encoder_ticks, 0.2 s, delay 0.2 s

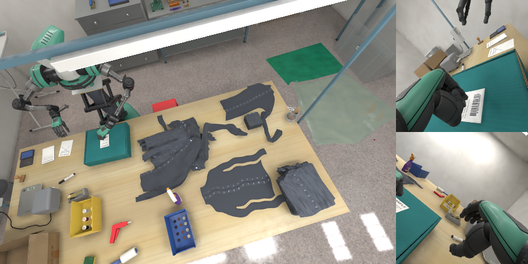R joints 53 61 -60 136 2 -62 72, 514 -116 218, 56 11 -82, 80 15 58, 63, tips 15 8 125, 21 85 125, 4 85 125, -12 86 121, -27 87 110. L joints 54 49 -56 89 109 -40 -55, 572 111 106, 19 -38 -91, -41 81 -42, 0, tips 21 -44 80, 17 -47 124, 6 -43 74, -10 -41 66, -22 -39 60. Torso joints 229. Base. Camera 1407 836 1450, -44 4 -90, 24 97 -8
2648,2738,1364,3599,2072,1344,2864,63,15,8,125,21,85,125,4,85,125,-12,86,121,-27,87,110,2667,2605,1416,3058,3289,1590,1425,0,21,-44,80,17,-47,124,6,-43,74,-10,-41,66,-22,-39,60,229,0,0,2048

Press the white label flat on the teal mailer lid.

2648,2738,1364,3599,2072,1345,2865,62,15,8,125,21,86,125,4,85,125,-12,85,121,-28,91,108,2624,2628,1420,3096,3286,1617,1417,0,21,-44,81,17,-49,125,7,-43,74,-9,-41,66,-22,-39,60,229,0,0,2048
